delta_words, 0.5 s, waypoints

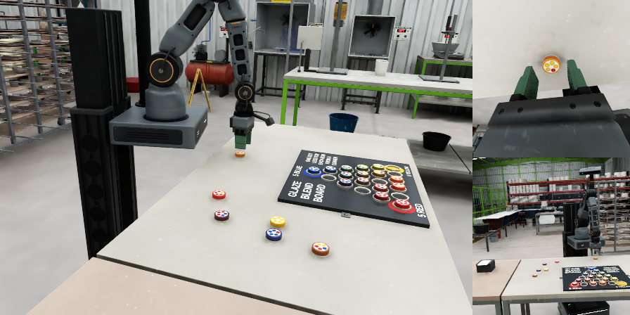R 40 409 1249, 2 100 0, -31 0 -95, 52. Base. Camera 464, 1 35 94, 100 -4 0

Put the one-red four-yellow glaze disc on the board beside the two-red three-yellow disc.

R left 11 down 12 away 4 tipleft 1 B500500500
